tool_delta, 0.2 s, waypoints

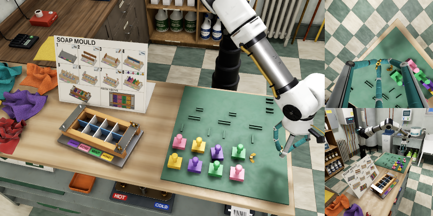R 357 814 471, 0 100 -1, -100 0 -2, 10, tips 0 -12 200, 9 5 200, -10 6 201. Base. Camera 914, -5 76 64, 100 6 0

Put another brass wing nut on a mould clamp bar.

R500500474500500500490t500512496i490492495m511490495 B500500500
